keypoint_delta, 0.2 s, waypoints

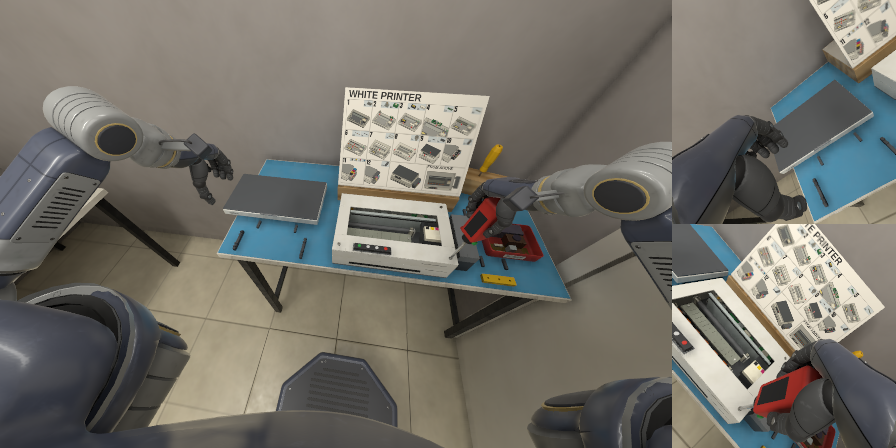R 307 378 293, 1 100 -1, -16 2 99, 37, tips 12 17 124, 21 69 125, 4 71 125, -13 71 121, -28 65 109. L -267 357 377, 0 100 0, -15 0 -99, 65, tips 15 -7 124, 21 -86 126, 3 -87 125, -12 -87 122, -27 -88 109. Base. Camera 1430, 0 80 60, 100 0 0

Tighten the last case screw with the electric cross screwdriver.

R500501500500500515496499483t508513498i499495499m500495499r501499500l500500500 L500500500499501496500501505t500500500i500500500m500499500r500500500l500499500 B500500500
